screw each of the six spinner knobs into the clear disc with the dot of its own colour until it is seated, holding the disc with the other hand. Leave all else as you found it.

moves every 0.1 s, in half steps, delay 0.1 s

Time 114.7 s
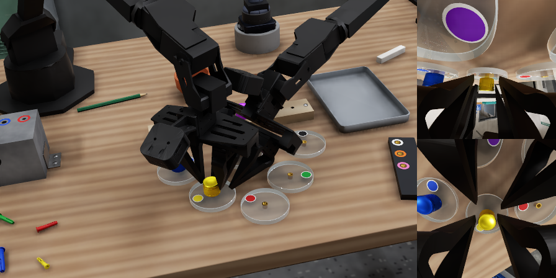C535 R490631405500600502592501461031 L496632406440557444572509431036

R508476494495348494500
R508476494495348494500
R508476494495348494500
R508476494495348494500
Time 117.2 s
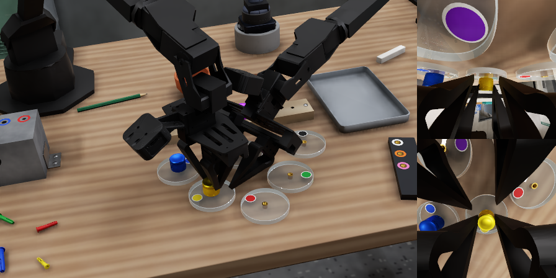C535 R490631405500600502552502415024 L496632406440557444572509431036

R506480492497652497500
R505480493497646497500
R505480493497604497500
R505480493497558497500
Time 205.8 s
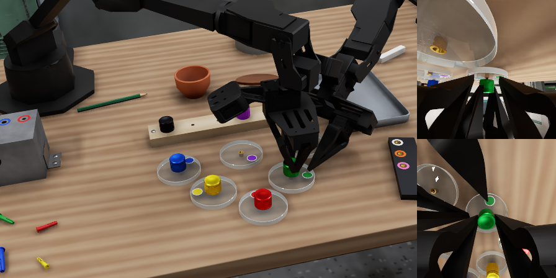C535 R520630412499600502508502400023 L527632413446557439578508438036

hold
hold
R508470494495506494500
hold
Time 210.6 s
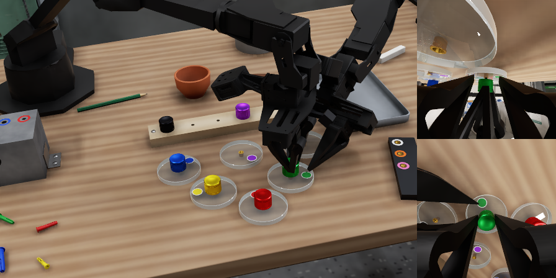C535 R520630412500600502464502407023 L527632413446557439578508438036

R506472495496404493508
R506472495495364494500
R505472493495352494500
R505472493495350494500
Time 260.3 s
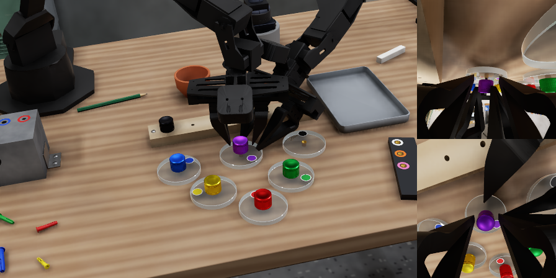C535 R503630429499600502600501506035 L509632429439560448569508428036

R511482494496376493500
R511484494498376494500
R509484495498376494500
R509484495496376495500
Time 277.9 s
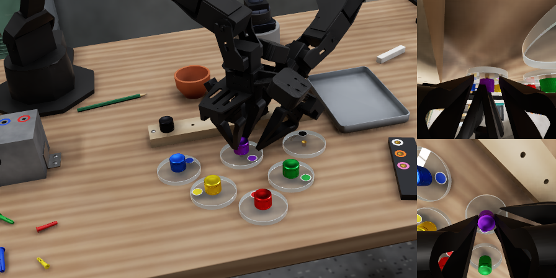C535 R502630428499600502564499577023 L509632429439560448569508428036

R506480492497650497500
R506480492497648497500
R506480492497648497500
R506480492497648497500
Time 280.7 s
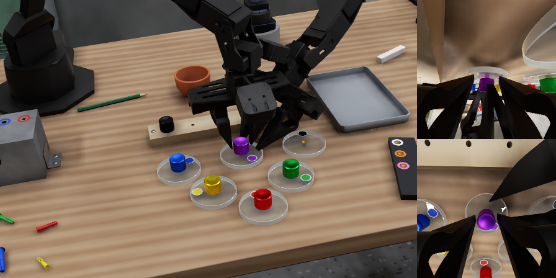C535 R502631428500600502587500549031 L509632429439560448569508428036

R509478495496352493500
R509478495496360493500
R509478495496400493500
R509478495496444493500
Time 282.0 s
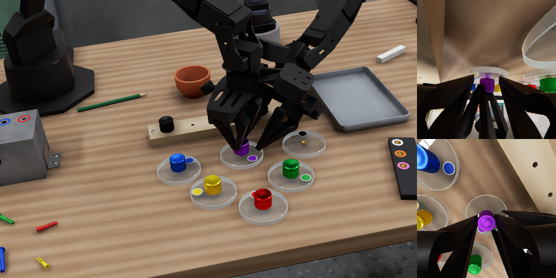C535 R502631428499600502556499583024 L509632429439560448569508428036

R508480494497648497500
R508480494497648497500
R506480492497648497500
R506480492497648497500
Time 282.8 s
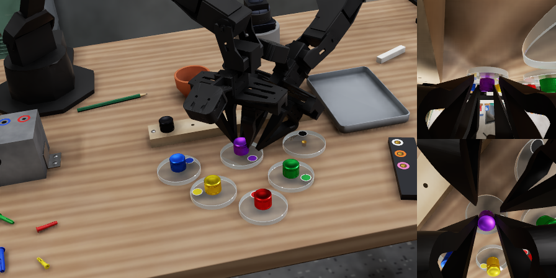C535 R503631428500600502581501441023 L508632429439559448569508428036

R505480493499648498500
R505480493499648498500
R505480493499642498500
R505480493497602497500
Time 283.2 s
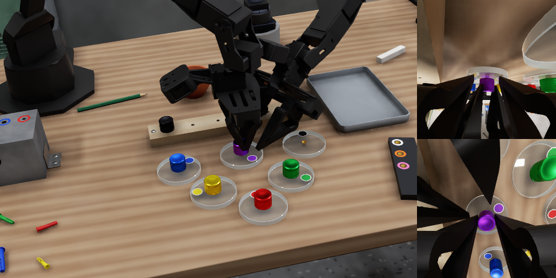C535 R503631428500600502509502400023 L509632429439560448569508428036

R505480493497556497500
hold
hold
R505480493496456495510
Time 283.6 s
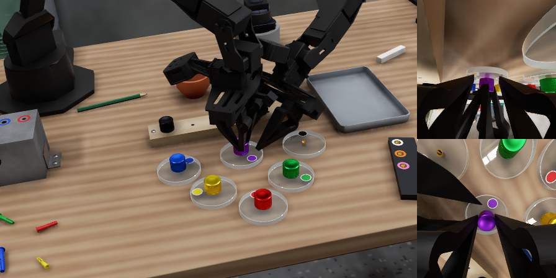C535 R503631428500600502466502406023 L508632429439559448569508428036

R505480493496408495508
R505480493495368494500
R505478493495356494500
R506478495496352493500
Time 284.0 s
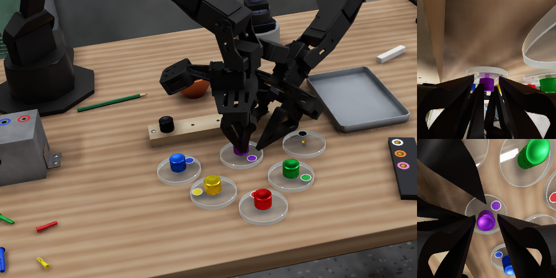C535 R503631428500600502505502400031 L509632429439560448569508428036

R506478495496352495500
R506478495496352495500
R506478495495352494500
R508478494496352493500
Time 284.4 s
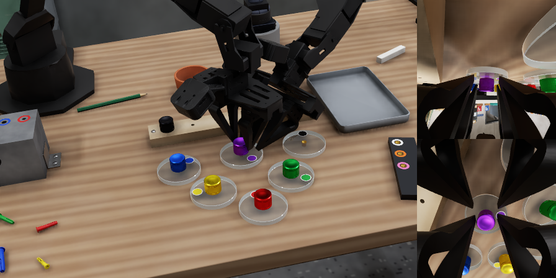C535 R502631428499600502579502438031 L509632429439560448569508428036

R508478494496352493500
R508478494496352493500
R508478494496352493500
R508478494495354494500
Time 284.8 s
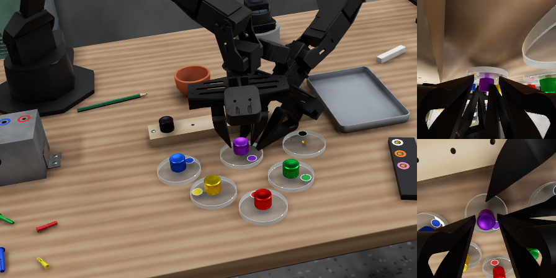C535 R503631428500600502595500530031 L509632429439560448569508428036

R508478494495354494500
R508478494495352494500
R508478494495360494500
R508478494496398495500
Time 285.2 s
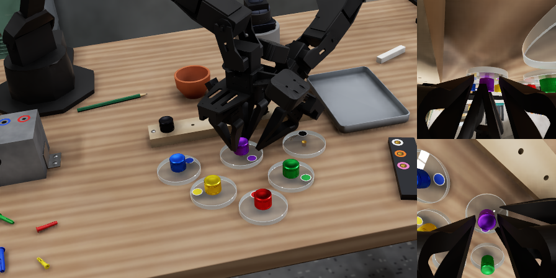C535 R502631428500600502550499586031 L509632429439560448569508428036

hold
hold
R509478495498494494500
hold
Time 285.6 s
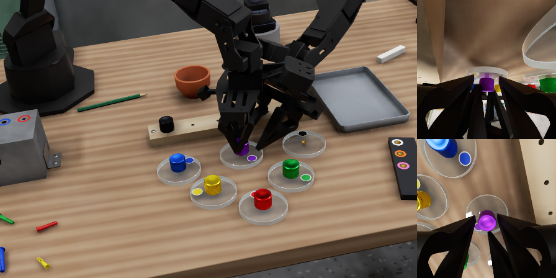C535 R502631428499600502509498600031 L509632429439560448569508428036

hold
R509480492496546495468
R509480492496594495500
R509480492497634497500
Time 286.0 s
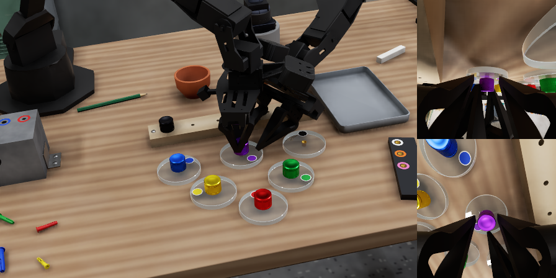C535 R502631428499600502520498598026 L509632429439560448569508428036

R509480492497644497500
R508480494497648497500
R508480494497648497500
R506480492497650497500
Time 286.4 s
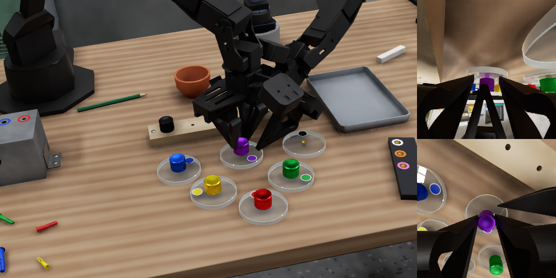C535 R502631428499600502585499552023 L508632429439560448569508428036

R506480492497648497500
R506480492497648497500
R506480492497648497500
R506480492497650497500
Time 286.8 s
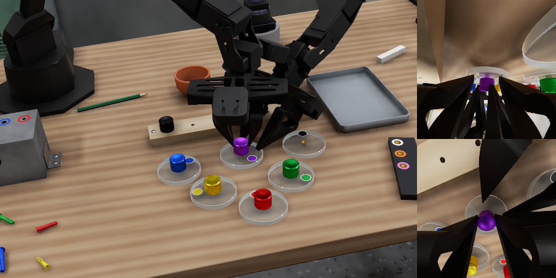C535 R502631428500600502598501481023 L508632429439559448569508428036

R506480492497650497500
R505480493497650497500
R505482493499650498500
R505482493499648498500
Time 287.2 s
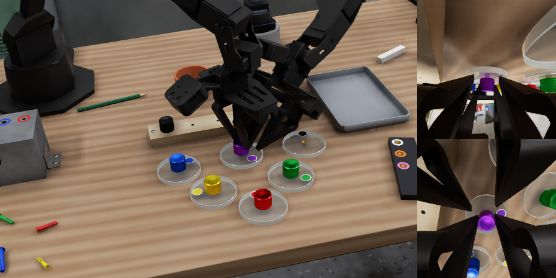C535 R503631428500600502540502408023 L508632429439559448569508428036

R505482493499642498500
R505482493497602497500
R505482493497556497500
hold
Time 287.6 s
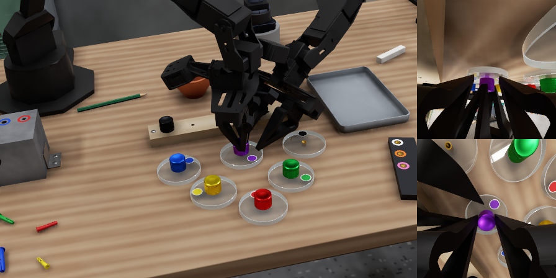C535 R503631428500600502473502404023 L508632429439559448569508428036

hold
R505480493496456495510
R505480493496408495508
R505480493495368494500
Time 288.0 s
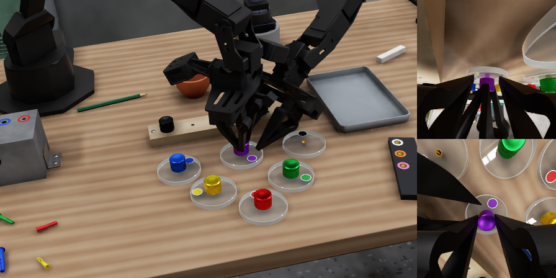C535 R503631428500600502470502405023 L508632429439559448569508428036

R506480495495356494500
R506480495496352493500
R505480496496352495500
R505478496496352495500
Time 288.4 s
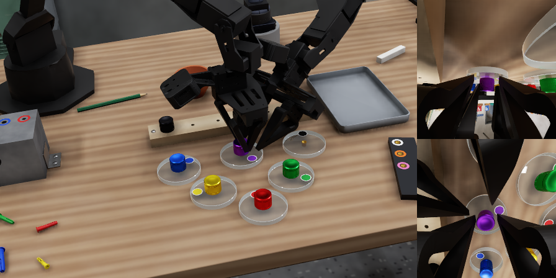C535 R503631428500600502546502411031 L508632429439560448569508428036

R506478495496354495500
R506478495498352494500
R508478494496352493500
R508478494496352493500
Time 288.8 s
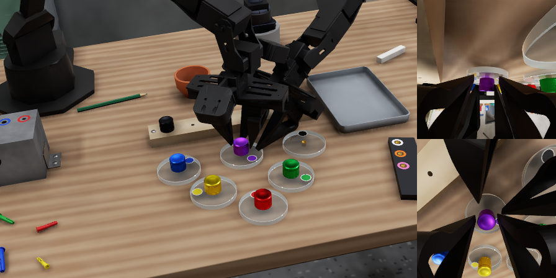C535 R502631428499600502597501476031 L508632429439560448569508428036

R509478492496352493500
R508478494496352493500
R508478494496352493500
R508478494496352493500
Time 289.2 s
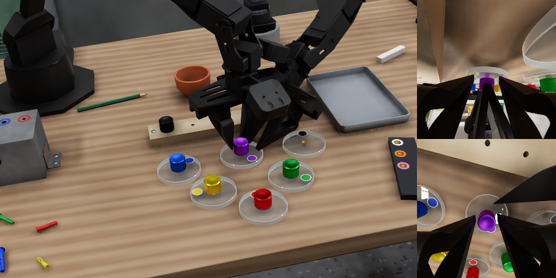C535 R502631428499600502581499558031 L508632429439560448569508428036

R508478494496360493500
R508478494495400494500
R508478494495446494500
hold
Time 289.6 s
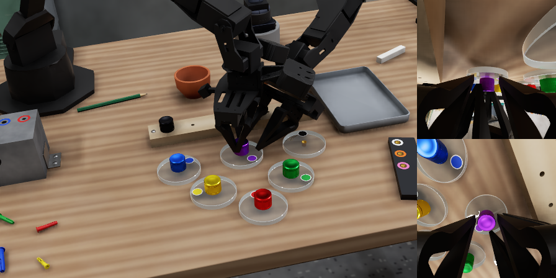C535 R502631428499600502513498599031 L508632429439560448569508428036

hold
R506480495497544497469
R506480495497594497500
R506480495497632497500
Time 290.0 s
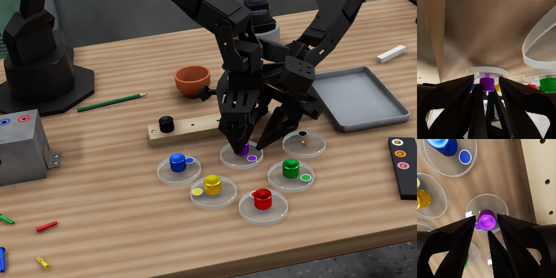C535 R502631428500600502513498599031 L508632429439560448569508428036

R508480494497644497500
R506480495497648497500
R506480495497648497500
R506480495497648497500
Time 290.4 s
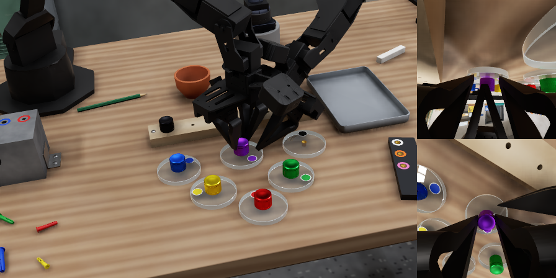C535 R502631428499600502585499552023 L508632429439560448569508428036

R506480495497648497500
R506480495497648497500
R506480495497648497500
R506480495499648498500
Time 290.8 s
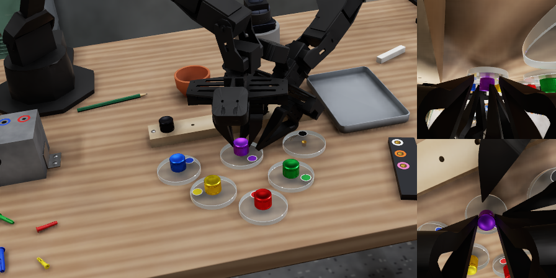C535 R502631428500600502598501480023 L508632429439560448569508428036

R506480495499648498500
R506482495499650498500
R506482495497650497500
R506482495497648497500
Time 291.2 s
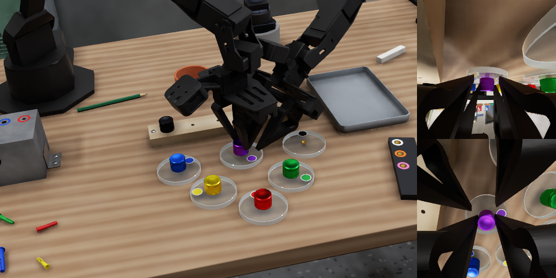C535 R502631428499600502550502413023 L508632429439559448569508428036

R506482495497640497500
R506482495497602497500
hold
hold
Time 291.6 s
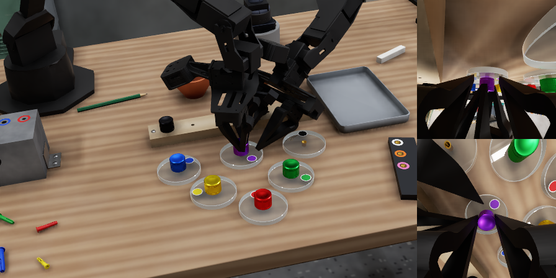C535 R502631428499600502470502405023 L508632429439560448569508428036

hold
R506480495496456495510
R506480495498408494508
R506480495496368493500
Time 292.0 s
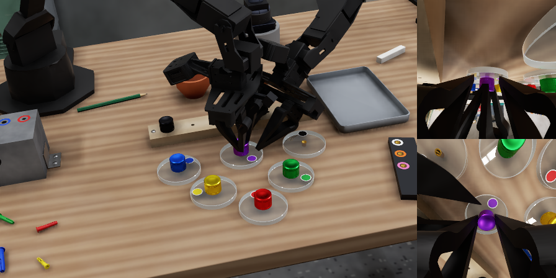C535 R502631428499600502476502403031 L508632429439560448569508428036

R506480495496356493500
R506480495496352493500
R505480493495352494500
R505480493496352495500
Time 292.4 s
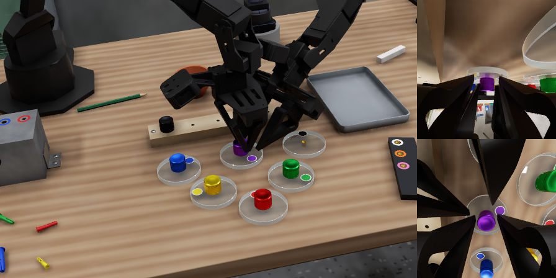C535 R503631428500600502555502417031 L508632429439560448569508428036

R505480493496352495500
R505480493496352495500
R508480494496352493500
R508480494496352493500
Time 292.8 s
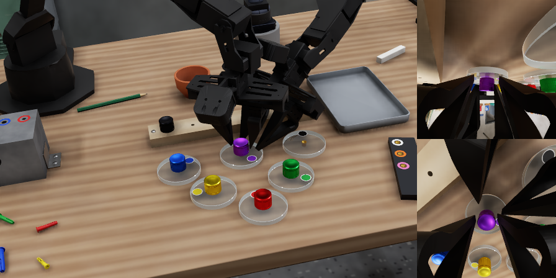C535 R502631428499600502599501487031 L508632429439560448569508428036

R508480494496352493500
R508480494496352493500
R508480494495352494500
R508478494495352494500
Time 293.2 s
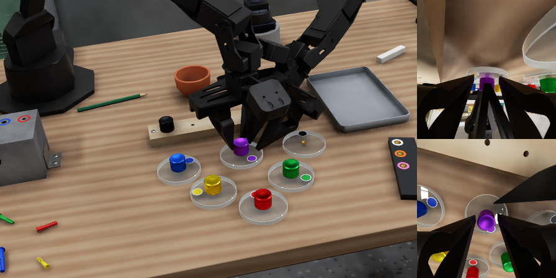C535 R502631428500600502581499558031 L508632429439560448569508428036

R508478494495360494500
R508478494498400494500
R508478494498446494500
R508478494496480495500
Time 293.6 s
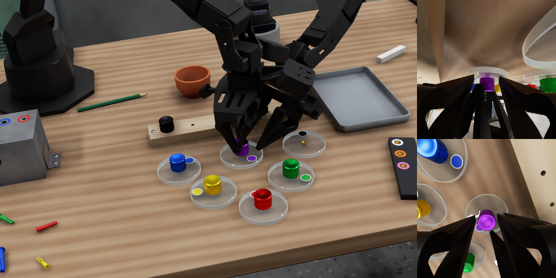C535 R502631428499600502513498599031 L508632429439560448569508428036

hold
hold
R509480492496546495469
R511480494497594497500
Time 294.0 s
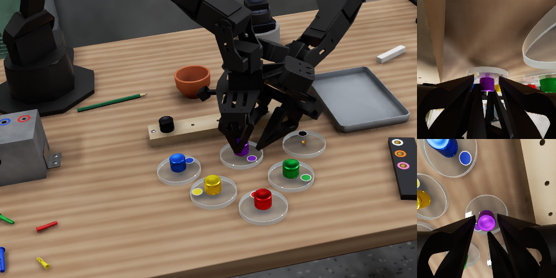C535 R502631428499600502509498600031 L508632429439560448569508428036

R509480495497632497500
R509480495497644497500
R508480494497648497500
R508480494497648497500
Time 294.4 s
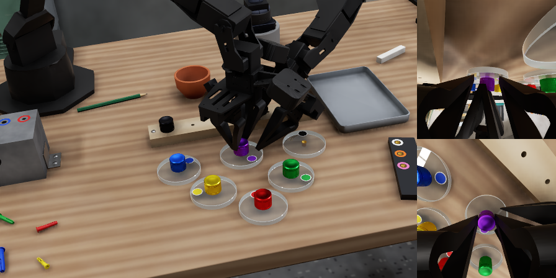C535 R502631428499600502564499577024 L508632429439560448569508428036

R508480494497648497500
R508482494497648497500
R508482494497650497500
R506482492497650497500
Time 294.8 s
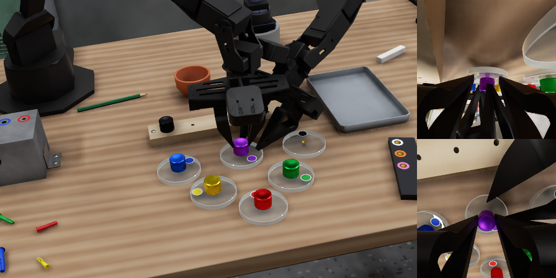C535 R502631428499600502600501502023 L508632429439559448569508428036

R505482493497650497500
R505482493497648497500
R505482493499648498500
R505482493499648498500
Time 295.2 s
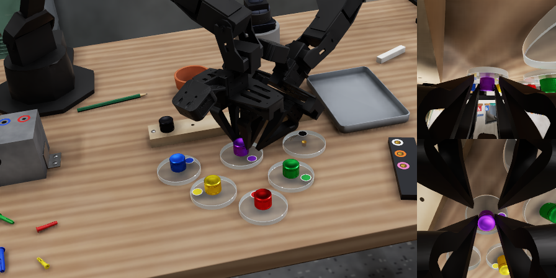C535 R503631428500600502567502425023 L508632429439560448569508428036

R505482493499648498500
R505482493499642498500
R506482495497602497500
R506482495497556497500
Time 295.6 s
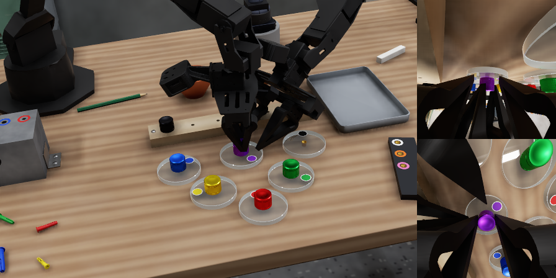C535 R503631428500600502480502402023 L508632429439559448569508428036

hold
hold
R506482495496454495510
R506480495496406495508
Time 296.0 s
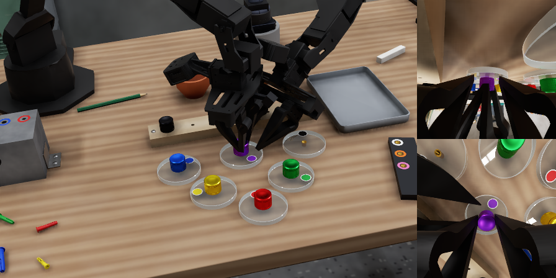C535 R503631428500600502465502406023 L508632429439559448569508428036

R506480495496368495500
R506480495496356495500
R506480495496352493500
R508480494496352493500
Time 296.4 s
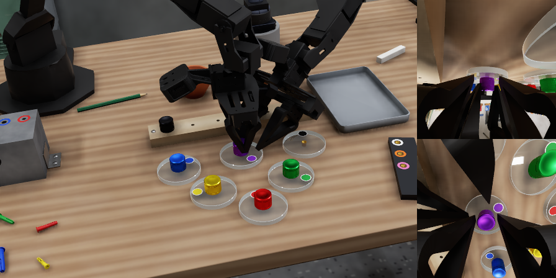C535 R502631428499600502536502407031 L508632429439560448569508428036

R508480494496352493500
R506480495496352493500
R508480494495352494500
R508480494495352494500
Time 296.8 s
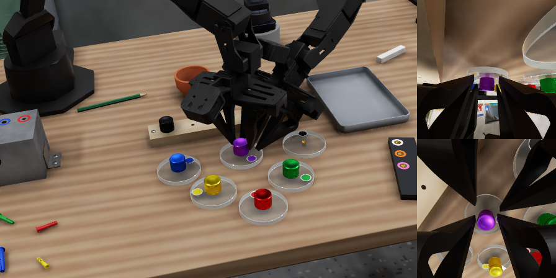C535 R503631428500600502594501467031 L508632429439560448569508428036

R508480494495354494500
R506478495496352495500
R506478495496352495500
R508478494496352495500
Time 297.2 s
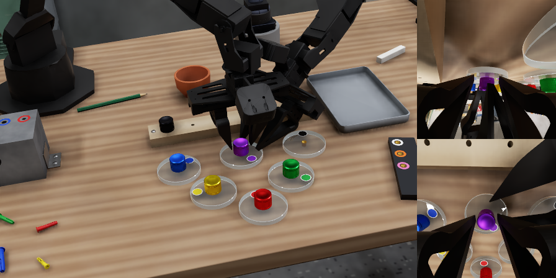C535 R502631428500600502592500539031 L508632429439560448569508428036

R509478495496352493500
R511480494496360493500
R511480494496398493500
hold
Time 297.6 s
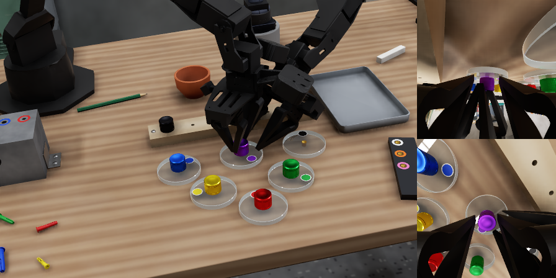C535 R502631428499600502532498595031 L508632429439560448569508428036

hold
hold
R509480495496546495468
R509480495497594497500
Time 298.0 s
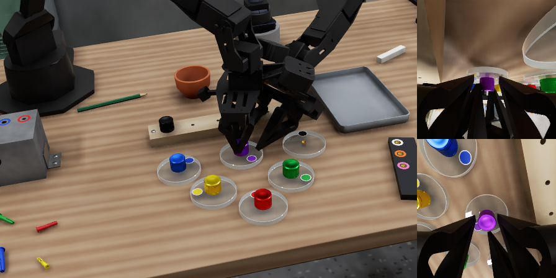C535 R502631428499600502509498600031 L508632429439560448569508428036

R508480494497632497500
R508480494497644497500
R508480494497646497500
R508480494497648497500
